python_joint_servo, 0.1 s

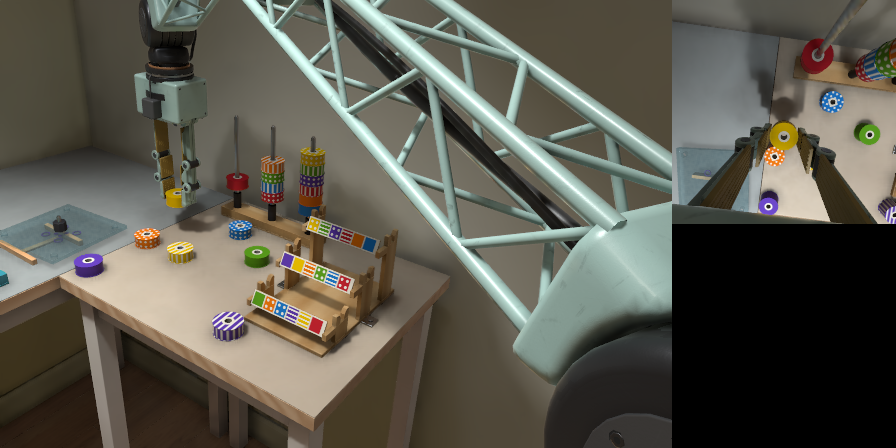R joints 28 69 47 0 64 62, 976 -498 101, 1 -1 -100, -100 -1 -1, 50. Torso joints 182. Base. Camera 100 252 596, 48 -76 -44, -83 -56 7
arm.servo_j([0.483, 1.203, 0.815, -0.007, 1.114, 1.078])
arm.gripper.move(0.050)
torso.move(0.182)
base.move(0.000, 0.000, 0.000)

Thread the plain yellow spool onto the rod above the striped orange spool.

arm.servo_j([0.502, 1.155, 0.827, -0.005, 1.161, 1.058])
arm.gripper.move(0.046)
